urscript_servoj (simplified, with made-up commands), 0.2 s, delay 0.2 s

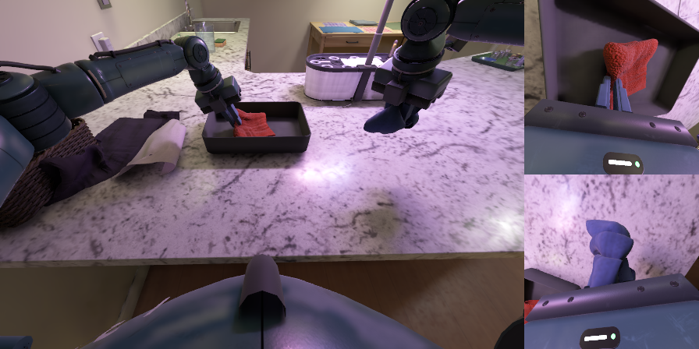R joints 122 46 -114 95 94 -92 98, 513 -297 1047, 17 -26 -95, -81 -58 1, 18. L joints 95 20 -94 58 105 -68 36, 640 80 970, 20 -36 -91, -1 -93 36, 7. Torso joints 357. Base. Head 0 46. Camera 110 0 1287, 70 0 -72, 0 -100 0
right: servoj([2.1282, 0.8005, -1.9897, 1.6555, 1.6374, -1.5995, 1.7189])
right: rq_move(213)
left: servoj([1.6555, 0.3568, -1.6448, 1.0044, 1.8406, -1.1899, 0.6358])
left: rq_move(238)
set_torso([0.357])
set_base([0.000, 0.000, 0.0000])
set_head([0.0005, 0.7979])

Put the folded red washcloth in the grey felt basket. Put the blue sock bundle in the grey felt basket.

right: servoj([2.1328, 0.7815, -1.9772, 1.6824, 1.6372, -1.5593, 1.5818])
right: rq_move(221)
left: servoj([1.5873, 0.4102, -1.6061, 0.9520, 1.8857, -1.2185, 0.5100])
left: rq_move(245)
set_base([0.000, 0.000, 0.0001])
